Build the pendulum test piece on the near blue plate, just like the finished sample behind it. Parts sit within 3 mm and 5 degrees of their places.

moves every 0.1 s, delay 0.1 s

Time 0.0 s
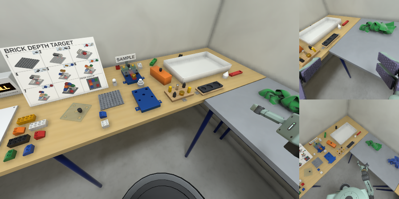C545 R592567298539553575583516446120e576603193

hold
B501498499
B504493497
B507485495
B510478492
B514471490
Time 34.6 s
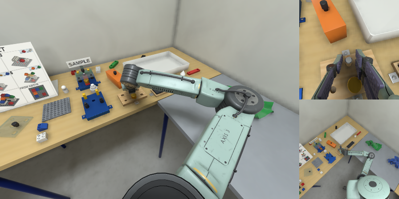C545 R474609383483575563597500526030e568567311

hold
hold
hold
hold
hold
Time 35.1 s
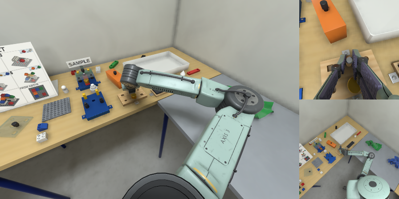C545 R473609383483575563597500526015e568567311

R500494500
R500483500
R495471498500499500500
R486463495500497500500e491478503
R473468490500494499500e483478509
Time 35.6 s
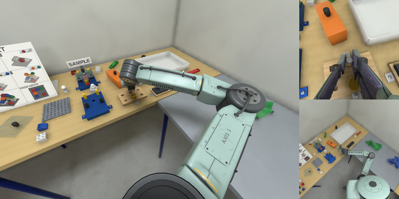C545 R473602383482575563596501527014e567564311

R459484485500493499500e476486516
R450497482500493500500e470492521
R445500480500493501500e466494522
R447500480500493501500e464496521
R448500481500493500500e462496520
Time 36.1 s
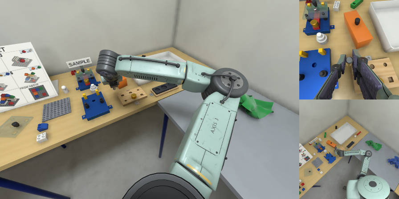C545 R451594375475576560593500538014e554556319

R451504482500493500500e464496517
R453511482501493500500
R466519487501494501500
R484525494500496501500
R496523498
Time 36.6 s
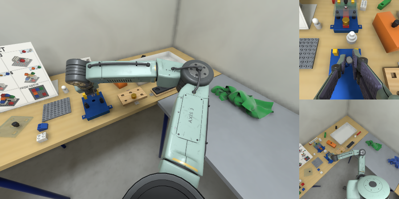C545 R426598366469575558587499549014e536556328

R500511499
hold
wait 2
R500500500
R500501500
R499503501500499500500
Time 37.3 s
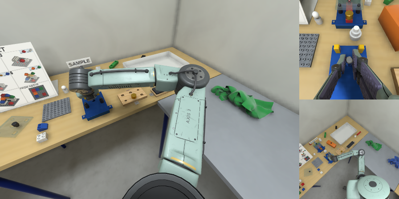C545 R425604365467575557587500550014e535559329

R499504501
R500504500
R500504499
R500505500
R500505500
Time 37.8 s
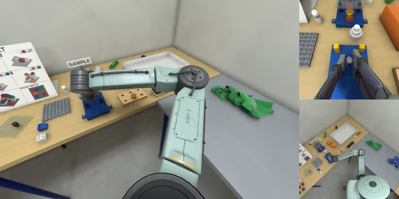C545 R425606365467575556586500551014e535560329

R500505500
R500505500
R500504500
R500502500
hold
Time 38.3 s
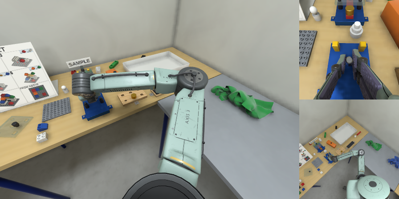C545 R425609365467575556586500551014e536562330

hold
R500501500500500500517
hold
hold
hold
hold
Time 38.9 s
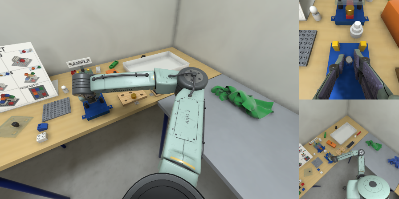C545 R425609365466575557586500551026e536562330

hold
R500493500
R500481500
R500471500499501501500
R501465500498503501500e499482496
